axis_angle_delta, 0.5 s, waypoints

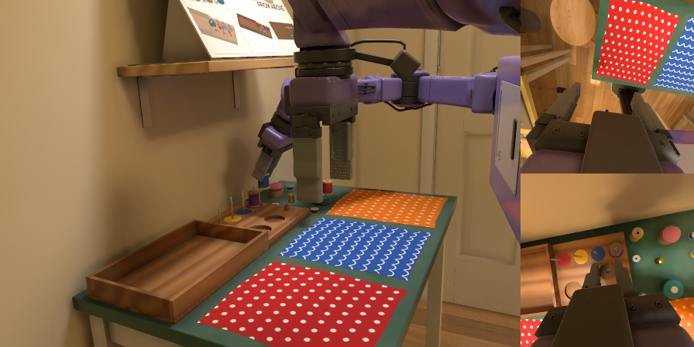R 611 -203 117, 49 -9 -87, -16 -99 1, 29. L 360 250 232, 0 0 -100, -16 -99 0, 94. Base. Camera 252 758 373, 34 -91 -24, -94 -34 -5

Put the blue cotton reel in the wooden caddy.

right position: 4.2 1.8 0.3; rotation: 0.43 -0.85 0.29 0.3; gripper: 2.5
left position: 0.0 0.0 0.0
base: 0.0 0.0 0.0
